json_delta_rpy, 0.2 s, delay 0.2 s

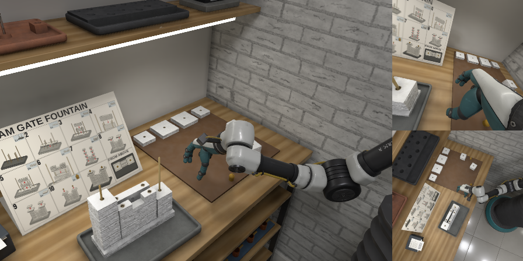R 547 -411 920, 28 7 -96, 39 -92 5, 67, tips 15 6 125, 23 88 126, 6 88 125, -10 40 66, -21 39 60. Base. Camera 631 341 1575, -9 -82 -56, -100 7 6

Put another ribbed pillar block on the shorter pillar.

{"arm": {"position": {"x": -37.5, "y": -31.9, "z": -4.5}, "rotation": {"roll": -0.5, "pitch": -3.2, "yaw": -12.1}}}
